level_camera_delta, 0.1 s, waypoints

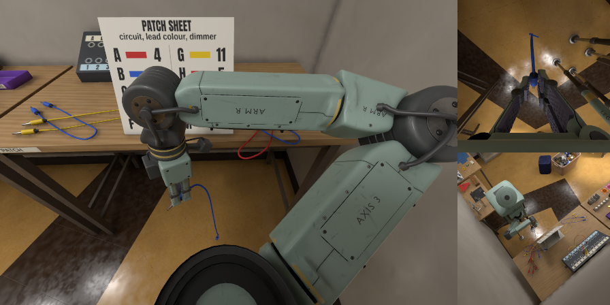R -119 374 215, -7 100 -4, 52 0 -85, 15. Base. Head -2 47. Camera 1187, 0 73 68, 100 0 0

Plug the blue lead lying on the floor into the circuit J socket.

R500483500500500500485 B500500500 E502500
